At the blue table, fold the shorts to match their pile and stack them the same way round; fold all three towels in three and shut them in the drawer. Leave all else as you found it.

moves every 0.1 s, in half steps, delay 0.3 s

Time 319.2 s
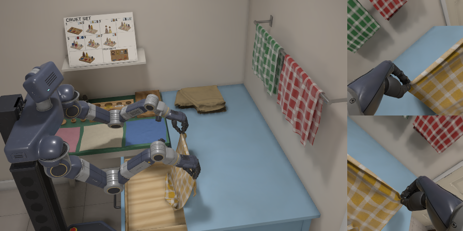C535 R505788552520598505595479524000t514541624i522550626m502549626r487547622l472549610e414794546 L495788631520598500402520498000t515464624i521450625m508452624r488453622l472451609e401786662

R473456494503496496500 L472456496501502496500
R471458493501498496500e509488509 L470458495501502496500
R468458495501498496500 L469458493501504496500
R468458495501496496500 L468458495498504498500
R468458495 L470456495498504498500
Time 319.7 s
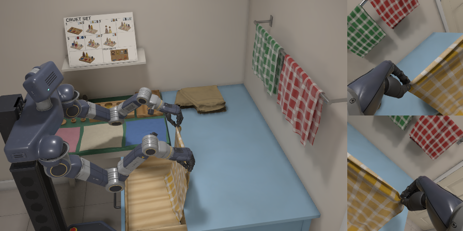C535 R499775551524597507593475527000t514541624i522550626m502549626r487547622l472549610e416791547 L488775630525597500403525500000t515464624i521450625m508452624r488453622l472451609e402783664

R470458495502496498500 L468458495501504496500
R471456493503496496500 L468458495501502496500
R471458493501498496500 L470456495501502496500e508478511
R473456494501498496500 L473456494501504496500e508476511
R475456494503496496500 L474456496499504496500e509478509
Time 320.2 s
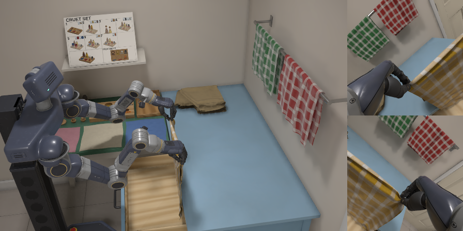C535 R491764550527596508591472529000t514542624i522550626m502549626r487547622l472549610e419788548 L480764629528596499404528503000t515464624i521450625m508452624r488453622l472451609e403780666

R476454496503496494500 L476454496499502494500
R478454497503498494500 L478456497501502494500
R483464495503498494500 L483464495501502494500
R486476496 L486474496499502496500
R492486497500500498500
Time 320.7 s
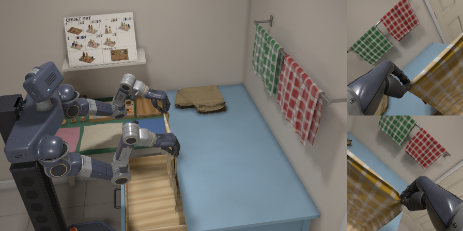C535 R484752549531594511589467531000t514542624i522550626m502549626r487547622l472549610e423782549 L474752628533594498406533505000t515464624i521450625m508452624r488453622l472451609e405774669

L498496500
hold
hold
R498500500
hold
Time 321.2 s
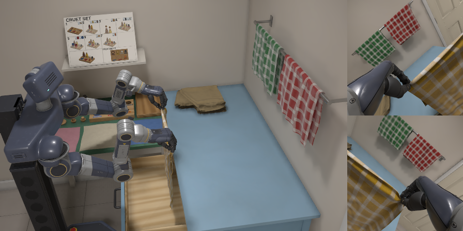C535 R482746548534593512588464531000t514542624i522550626m502549626r487547622l472549610e425779550 L471746628535593497407536506000t515464624i521450625m508452624r488453622l472451609e406772669

hold
hold
hold
hold
hold
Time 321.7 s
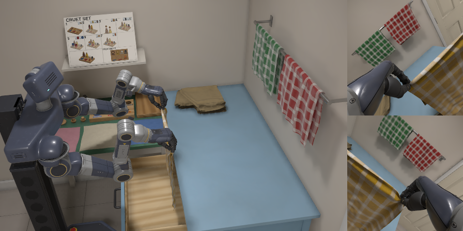C535 R482746548534593512588464531000t514542624i522550626m502549626r487547622l472549610e425779550 L471746628535593497407536506000t515464624i521450625m508452624r488453622l472451609e406772669

hold
hold
hold
hold
hold
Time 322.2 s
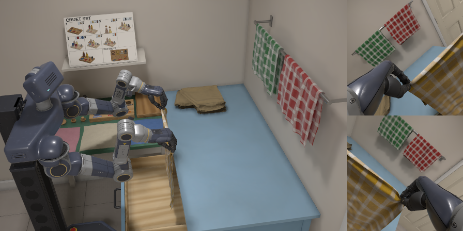C535 R482746548534593512588464531000t514542624i522550626m502549626r487547622l472549610e425779550 L471746628535593497407536506000t515464624i521450625m508452624r488453622l472451609e406772669

hold
hold
hold
hold
hold
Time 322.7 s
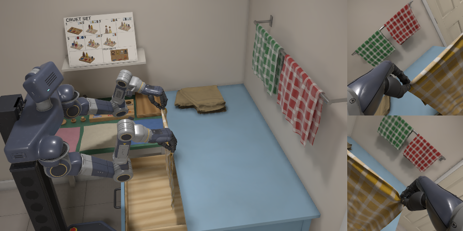C535 R482746548534593512588464531000t514542624i522550626m502549626r487547622l472549610e425779550 L471746628535593497407536506000t515464624i521450625m508452624r488453622l472451609e406772669

R498508498 L496506497
R498516498500500502500 L498514498502500500500
R498524500499500504500 L498524500501500504500
R498532500497500506500 L498530500501500506500
R498538500497500506500 L498536500501500506500
R498538498497500506500 L498540498501500506500
